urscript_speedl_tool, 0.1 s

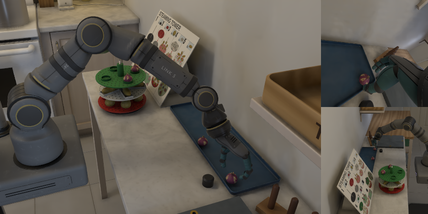R 203 587 628, 0 100 0, 77 0 -64, 47, tips 12 9 105, 17 69 105, 3 69 105. Base. Camera 639, 0 53 85, 100 -1 0

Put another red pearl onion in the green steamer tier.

speedl(in_tool([-0.001, 0.000, 0.036, 0.00, 0.00, 0.00]), a=5)
rq_move(109)
set_thumb([0.001, 0.014, 0.000])
set_index([0.001, -0.011, 0.000])
set_middle([0.000, -0.012, 0.001])
set_base([0.000, 0.000, 0.00])
